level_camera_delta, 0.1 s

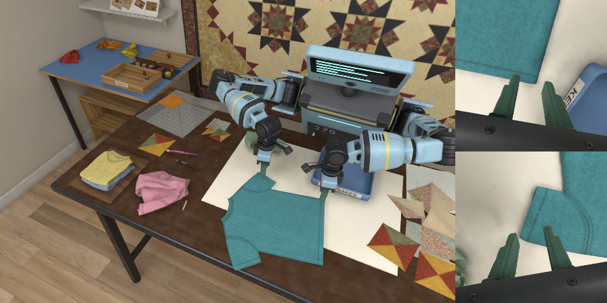R 135 847 821, 0 100 0, -26 0 -97, 34. L 338 850 694, 0 100 0, 26 0 97, 31. Base. Camera 900, -1 68 74, 100 1 0

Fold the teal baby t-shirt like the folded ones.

R500508500500500500500 L500508500500500500500 B500500500
